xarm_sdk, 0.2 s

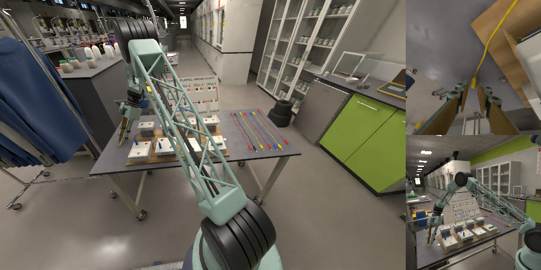R 893 -91 39, 0 59 -81, -100 -1 0, 26. Base. Camera 31 142 645, 46 -62 -63, -80 -60 0
arm.set_servo_cartesian([892.7, -90.9, 38.6, 180.0, 36.0, -89.7])
arm.set_gripper_position(124)
base.move(0.0, 0.0, 0.0)

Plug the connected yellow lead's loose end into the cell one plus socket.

arm.set_servo_cartesian([892.7, -90.9, 31.6, 180.0, 35.8, -89.7])
base.move(0.1, 0.1, 0.0)
